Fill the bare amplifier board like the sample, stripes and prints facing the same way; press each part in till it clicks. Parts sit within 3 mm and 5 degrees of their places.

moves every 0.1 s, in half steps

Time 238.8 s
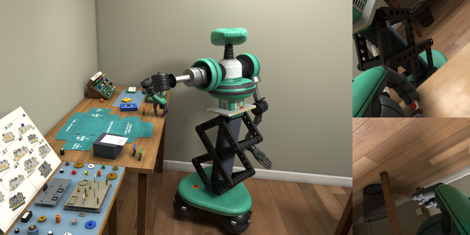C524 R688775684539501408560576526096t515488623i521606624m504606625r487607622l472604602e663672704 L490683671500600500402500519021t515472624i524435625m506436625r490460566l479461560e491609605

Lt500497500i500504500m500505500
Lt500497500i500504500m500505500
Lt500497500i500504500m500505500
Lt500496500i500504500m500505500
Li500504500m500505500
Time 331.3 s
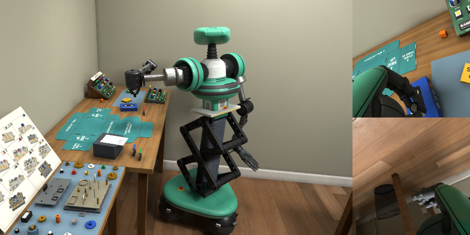C524 R661775676539501408560576526096t515488623i521606624m504606625r487607622l472604602e635672696 L446660705500600500594500535011t516468624i524442625m507442625r490457556l478458551e452614631

L558496606501530499500e493464595
L558500606501530499500t501493498m499505498e501454600
L555504606501530501500t501491498e508460599
L555508606501530501500t501490498i498505498m499506498e514478593
L557514605501530499500t501489498i498506498e521498592
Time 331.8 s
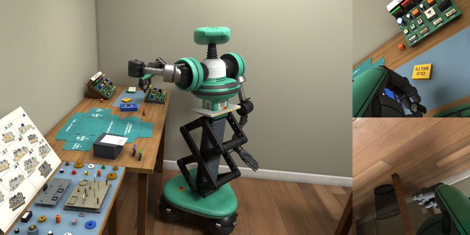C524 R661775676539501408560576526096t515488623i521606624m504606625r487607622l472604602e635672696 L460661732500600500600500509010t516468624i524442625m506443625r490457556l478458551e452606655

L555520603501528499500t501489497e527508589
L552528595501528499500e530512581
L547532586503524500500
L534534562503518500500
L521534538503512500500
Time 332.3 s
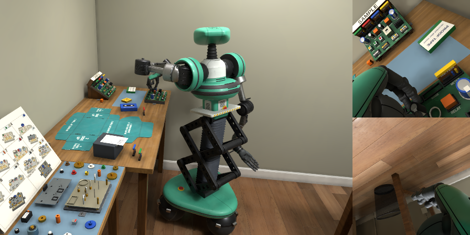C524 R661775676539501408560576526096t515488623i521606624m504606625r487607622l472604602e635672696 L473667754500600500599500488010t516468625i523442625m505443625r490457556l478458551e459608675

L508526517
L503514506t500493498i500504498m500503498
L500504500500500500500
L499500499
Lt499492498
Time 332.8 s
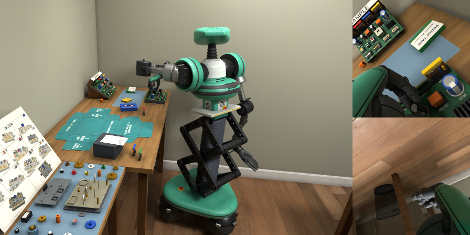C524 R661775676539501408560576526096t515488623i521606624m504606625r487607622l472604602e635672696 L474671757500600501599500485011t516468625i524442625m506443625r490457556l478458551e461610676

hold
hold
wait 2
L501500499
hold
hold
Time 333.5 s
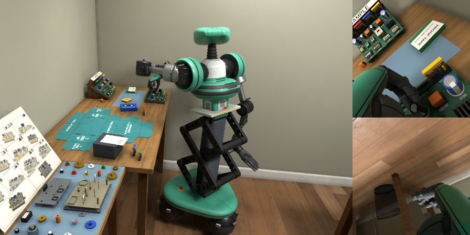C524 R661775676539501408560576526096t515488623i521606624m504606625r487607622l472604602e635672696 L474671756500600501599500485011t515468625i524442625m506442625r490457556l478458551e460610676

hold
L500504500497502497500t501494499i499503500
L500506500496504496500i499502500r500500501l500500501
L500506500t500495498m500503499r500500502
L500504500t500495498m500502499r500501502l501501502
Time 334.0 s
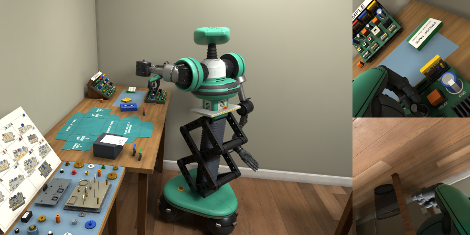C524 R661775676539501408560576526096t515488623i521606624m504606625r487607622l472604602e635672696 L474672756502600499599498484011t515468625i524442625m506442625r490458557l478458552e460611676

L500506500r500501502l501501502
L500506500t500496499
L501506499499496499500r500500501
L500506497499494499500r500500501
L500504500500500500500
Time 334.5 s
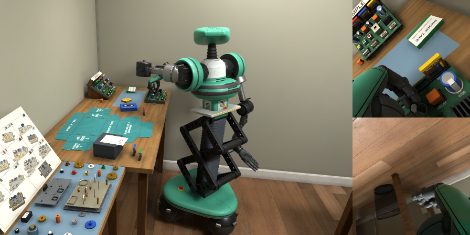C524 R661775676539501408560576526096t515488623i521606624m504606625r487607622l472604602e635672696 L474673756503600498599497486011t515469624i524442625m506442624r490459560l478459554e461612676

L500502500500508500500
hold
L499502499500500500500
Lt499494499
hold
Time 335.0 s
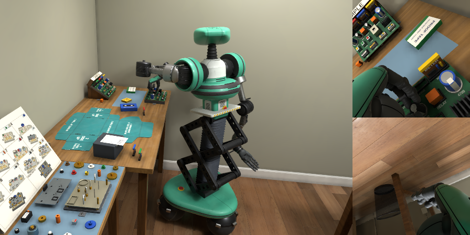C524 R661775676539501408560576526096t515488623i521606624m504606625r487607622l472604602e635672696 L474673756502600499599497483011t515469624i524442625m506443624r490459560l478460554e460612676

hold
Lt500497500i500501500m500501500
Lt501500500i500501500m500501500
Lt500501500i500499500m500499500
Lt500502500i500498500m500498500
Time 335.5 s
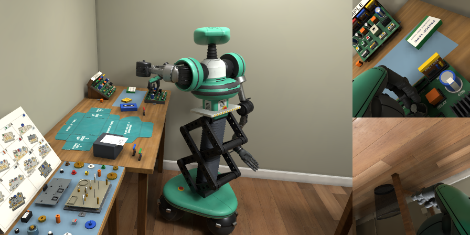C524 R661775676539501408560576526096t515488623i521606624m504606625r487607622l472604602e635672696 L474673756502600498599497483013t515470625i524441626m506442625r490459560l478460554e460612676

Lt500502500i500497500m500497500
Lt500503500i500497500m500497500
Lt500504499i500492500m500493500r500500502l500500502
Lm500493501r500502503
Lt500501500r500501505
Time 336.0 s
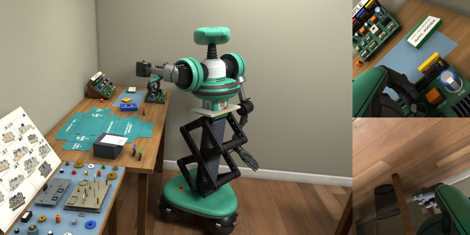C524 R661775676539501408560576526096t515488623i521606624m504606625r487607622l472604602e635672696 L474674756502600498599497483026t515474624i524433626m506434625r490460562l478460556e460612676

Lm501498500r500501503l500500502
L500494500r500500502
L500484500r500500501l500500502
L500478500r500500501
L500480500
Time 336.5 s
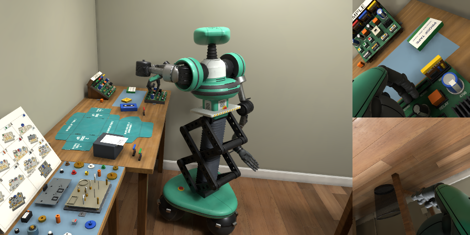C524 R661775676539501408560576526096t515488623i521606624m504606625r487607622l472604602e635672696 L474671756502600498599497483027t515474625i524432626m507433625r490460566l478460558e460611676

L501486501l501501501
L501492501
hold
hold
Lt500496500i500504500m500502501
Lt500494500i500506500m500504501
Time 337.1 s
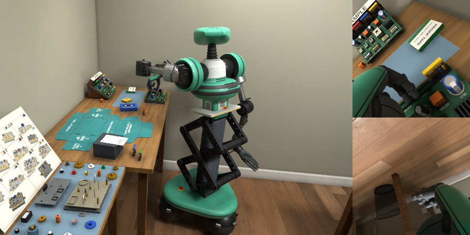C524 R661775676539501408560576526096t515488623i521606624m504606625r487607622l472604602e635672696 L474669756502600498599497483025t515473625i524433626m507433625r490460566l479461559e460610676

Lt500494500i500506500m500505500
Lt500494500i500506500m500506500
Lt500495500i500506500m500506500
Lt500495500i500506500m500506500
Lt500495500i500506500m500506500
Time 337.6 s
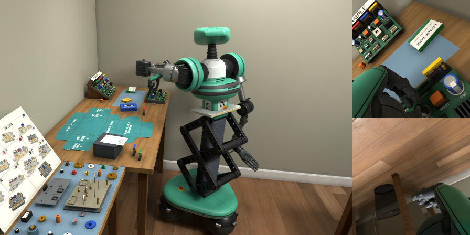C524 R661775676539501408560576526096t515488623i521606624m504606625r487607622l472604602e635672696 L474669756502600498599497483005t515464625i524444626m507443626r490460566l479461559e460610676

Lt500494500i500507500m500506500
L500498500500498500500t500494499m500506499e501492501
L500498497501488501500t500495499i499504499m500503499
L501498499503478503500t500492497i498505498m499504498r500499498l500500499
L503506497503482503500t500493498r500500497l501500497
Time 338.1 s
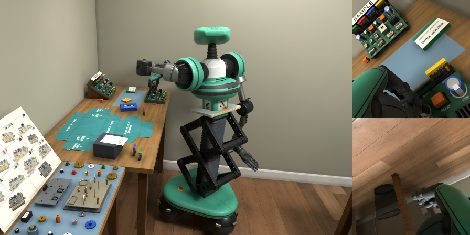C524 R661775676539501408560576526096t515488623i521606624m504606625r487607622l472604602e635672697 L474669756502600500600498493000t515458624i524450626m506449625r490460565l479460558e461610677

L500510500t500496499i499502499m500502499r500500497
L499516499r500500497l500500498
L499520499t501494498i499503499m500503499r500499498l500499498
L499528499t502490496i499505498m499505498r500499498
L496534499t502488496r500499497l500499498
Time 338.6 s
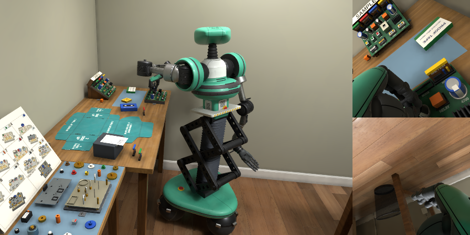C524 R661775676539501408560576526096t515488623i521606624m504606625r487607622l472604602e635672697 L474670756500600502600500494000t514458624i523450625m506450625r490459561l479459555e462611678

L496534499l500499498
L497530500i499505498r500499497l500499498
L497516500l500499498
L499496499
L499478499t502490496r500499498l500500499
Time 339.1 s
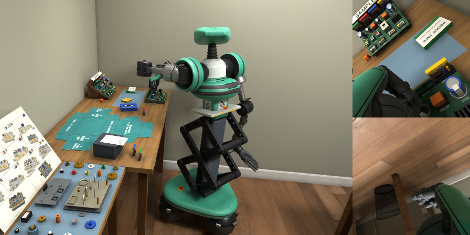C524 R661775676539501408560576526096t515488623i521606624m504606625r487607622l472604602e635672696 L474670756501600501600499494000t515457624i524450625m506450625r490458557l478458552e461611678

L500462500e499476501
L501458499
L501470499t501490496
L500484500
hold
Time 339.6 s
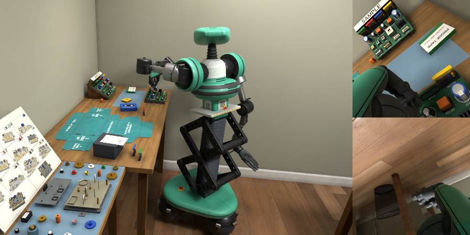C524 R661775676539501408560576526096t515488623i521606624m504606625r487607622l472604602e635672696 L474663756501600500600499494000t515456624i524450625m506450625r490457556l478458551e461607677

hold
Lt501493498i499504499m500503499r499499499l500499499
Lt501497499i499502499m501501499r499500500l501500500
L492500489t500499500i499500500m501499500r500500501l501501501
L479500467500502500500t500507500i501492500m501492500r500501504l501502503
L459500442t500516500i502485501m500484500r500502508l500501504
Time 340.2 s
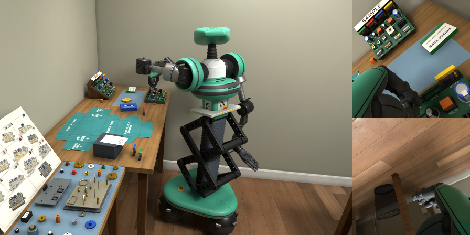C524 R661775676539501408560576526096t515488623i521606624m504606625r487607622l472604602e635672696 L473663753501600500600499494000t515459624i524448626m507447625r490458557l478459552e459607675

L442498419500504500500t500518500i501482500m500483500r500501505l501502506e462492411
L426500409500506500500i499487499l500501505e462490391
L419500408499506501500i498494499r500500502l500501504e469492384
L412502415499506501500i499498500l500500502e479498388
L407500421500506500500r500500502e489498390
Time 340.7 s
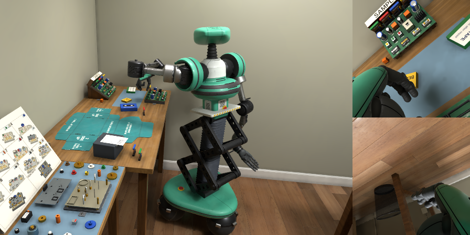C524 R661775676539501408560576526096t515488623i521606624m504606625r487607622l472604602e635672696 L455663733500600500599500489031t515476624i524430625m507430625r490459564l478461559e451606649

L401504429499506499500r500500502e496500400
L395504438500506500500e503500412
L391506448499506501500r500501501e506502429
L387506458499506501500e507502445
L384508469e506504463
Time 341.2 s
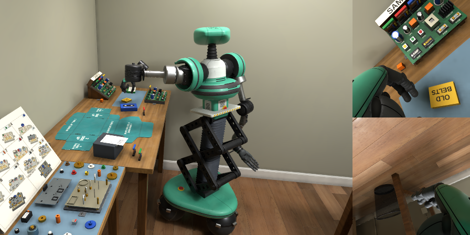C524 R661775676539501408560576526096t515488623i521606624m504606625r487607622l472604602e635672696 L431664719501600500599499484032t515477624i524430625m507430625r490460566l478461560e452606628

L381510477500504500500e503504483
L381514486501506501500e500504500
L380516496501506501500
L384518503501506501500
L391520510
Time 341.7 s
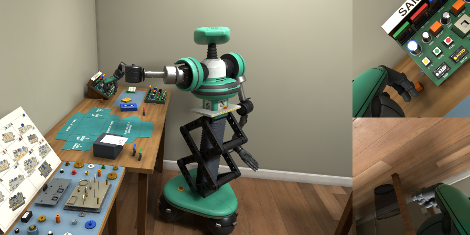C524 R661775676539501408560576526096t515488623i521606624m504606625r487607622l472604602e635672696 L401667715501600500598499479032t515477624i524430625m507430625r490460566l478461560e451607629

L411522513500504503500
L438522514
L463520511
L484514507
hold
